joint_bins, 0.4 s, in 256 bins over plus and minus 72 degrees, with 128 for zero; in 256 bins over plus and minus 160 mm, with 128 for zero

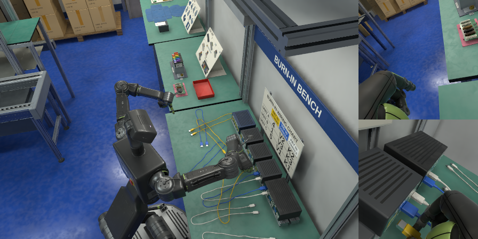R joints 96 21 -118 71 -104 98 -21, 577 -251 75, 22 -9 -97, -25 -97 3, 1, tips 19 36 124, 16 59 125, 7 45 63, -10 43 56, -22 42 51. L joints 132 62 -132 118 -107 101 -39, 428 401 201, 17 1 -99, 0 -100 -1, 72, tips 15 12 123, 15 -106 124, 6 -43 75, -10 -40 66, -21 -39 59. Torso joints 388. Base. Camera -217 -885 1498, 35 62 -70, 83 -55 -8

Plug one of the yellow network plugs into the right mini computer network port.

128 128 128 127 127 127 123 0 128 128 128 128 128 128 128 128 128 128 128 128 128 128 128 128 128 128 128 128 128 128 191 128 128 128 128 128 128 128 128 128 128 128 128 128 128 128 128 128 128 128
